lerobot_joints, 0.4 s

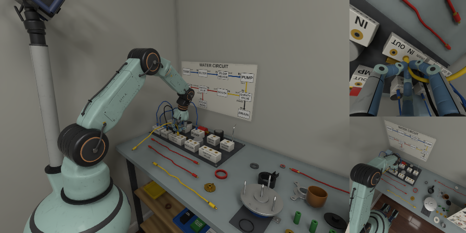R joints -9 39 83 18 51 -98, 542 157 87, -4 25 -97, -9 96 26, 3, tips 0 -8 145, 9 6 146, -8 5 146. Torso joints 275. Base. Camera -154 -593 590, 62 69 -38, 73 -68 -5
{"j1.pos": -9.3, "j2.pos": 39.5, "j3.pos": 83.5, "j4.pos": 17.7, "j5.pos": 50.7, "j6.pos": -97.5, "grip.pos": 2, "thumb_x.pos": 0.0, "thumb_y.pos": -8.3, "thumb_z.pos": 144.6, "index_x.pos": 9.5, "index_y.pos": 5.7, "index_z.pos": 146.3, "middle_x.pos": -7.8, "middle_y.pos": 4.5, "middle_z.pos": 145.7, "t1.pos": 274.6, "forward.pos": 0.0, "left.pos": 0.0, "turn_left.pos": 0.0}

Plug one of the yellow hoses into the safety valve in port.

{"j1.pos": -9.4, "j2.pos": 41.3, "j3.pos": 83.2, "j4.pos": 18.0, "j5.pos": 49.4, "j6.pos": -98.0, "grip.pos": 8, "thumb_x.pos": 0.0, "thumb_y.pos": 7.7, "thumb_z.pos": 135.6, "index_x.pos": -15.5, "index_y.pos": -8.3, "index_z.pos": 128.3, "middle_x.pos": 14.3, "middle_y.pos": -8.5, "middle_z.pos": 128.7, "t1.pos": 274.0, "forward.pos": 0.0, "left.pos": 0.1, "turn_left.pos": 0.0}
